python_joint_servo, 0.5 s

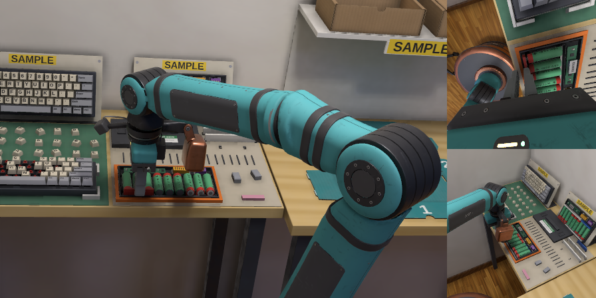R joints -14 -19 126 0 73 125, 435 97 37, 0 0 -100, 94 -35 0, 12. Camera -721 670 917, 72 -47 -51, -49 -86 12
arm.servo_j([-0.252, -0.336, 2.196, 0.001, 1.278, 2.181])
arm.gripper.move(0.012)

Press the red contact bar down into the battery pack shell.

arm.servo_j([-0.250, -0.327, 2.225, 0.002, 1.242, 2.179])
